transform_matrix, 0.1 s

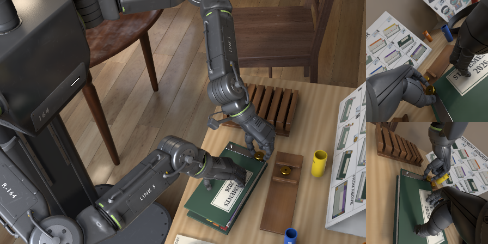R 494 63 51, 0 0 -100, 71 71 0, 61, tips 13 6 104, 17 78 105, 2 81 105, -11 78 102, -23 79 90. L 548 175 57, 0 0 -100, -99 12 0, 11, tips 12 -23 105, 12 -57 105, 5 -37 62, -8 -34 55, -18 -33 50. Base. Camera 778 -466 915, -39 57 -72, 88 46 -12
right matrix: -0.706 0.708 0.001 0.494 0.708 0.706 0.000 0.063 -0.001 0.000 -1.000 0.051; gripper: 0.061; thumb: 0.013 0.006 0.104; index: 0.017 0.078 0.105; middle: 0.002 0.081 0.105; ring: -0.011 0.078 0.102; little: -0.023 0.079 0.090
left matrix: -0.118 -0.993 -0.002 0.548 -0.993 0.118 -0.002 0.175 0.003 0.002 -1.000 0.057; gripper: 0.011; thumb: 0.012 -0.023 0.105; index: 0.012 -0.057 0.105; middle: 0.005 -0.037 0.062; ring: -0.008 -0.034 0.055; little: -0.018 -0.033 0.050
base: 0.000 0.000 0.000

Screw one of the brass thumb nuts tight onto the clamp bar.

right matrix: -0.707 0.707 0.000 0.492 0.707 0.707 0.001 0.061 0.001 0.000 -1.000 0.037; gripper: 0.064; thumb: 0.013 0.001 0.104; middle: 0.003 0.077 0.106
left matrix: -0.118 -0.993 -0.003 0.549 -0.993 0.118 -0.002 0.176 0.002 0.003 -1.000 0.056; gripper: 0.000; thumb: 0.016 -0.053 0.091; index: 0.018 -0.028 0.092; middle: 0.005 -0.037 0.060; ring: -0.008 -0.034 0.053; little: -0.018 -0.033 0.049
